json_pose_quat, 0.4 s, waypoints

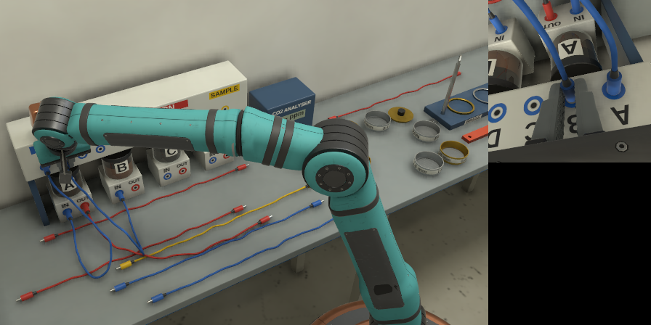R 561 679 209, 48 6 -87, -12 99 0, 12. Camera -465 633 1056, 69 -28 -67, -37 -93 1
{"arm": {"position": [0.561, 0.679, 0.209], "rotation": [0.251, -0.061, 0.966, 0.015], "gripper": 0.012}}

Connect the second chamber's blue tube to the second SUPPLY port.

{"arm": {"position": [0.574, 0.679, 0.207], "rotation": [0.266, -0.061, 0.962, 0.016], "gripper": 0.000}}
